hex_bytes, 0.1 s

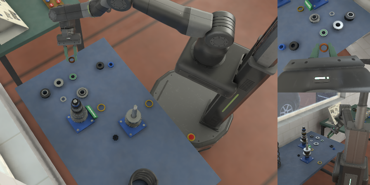R -236 1345 779, 9 71 -70, -99 0 -13, 30. Base. Camera 1397, 7 91 41, 100 -7 0

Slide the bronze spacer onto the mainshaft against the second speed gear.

8F678B7E3800800800DA7800800800
